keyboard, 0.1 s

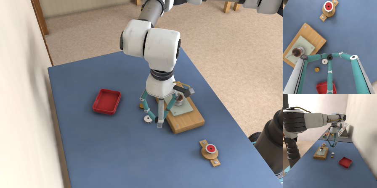R 56 692 512, 1 100 1, -86 1 -52, 15, tips 0 -14 199, 12 7 199, -12 8 200. Camera 759, 0 75 67, 100 0 0

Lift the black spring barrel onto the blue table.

> a1 f10 s2 x14
